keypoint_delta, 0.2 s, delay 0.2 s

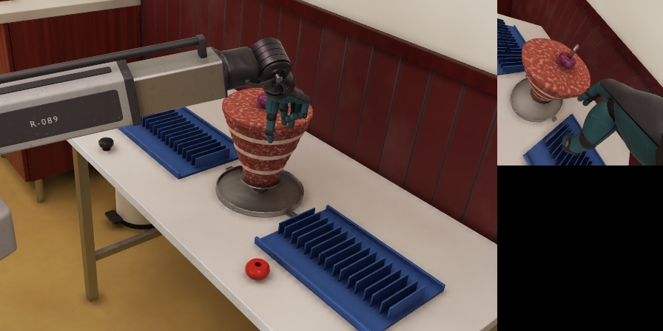R 115 601 1165, 2 100 1, 47 -2 88, 71, tips 15 5 122, 23 91 123, 6 90 123, -8 31 78, -18 32 70. Base. Camera 886, 4 52 86, 100 -7 0

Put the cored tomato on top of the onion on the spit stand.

R491570434513498494482502497t500500500i500500500m500500500r499500499l500500501 B500500500
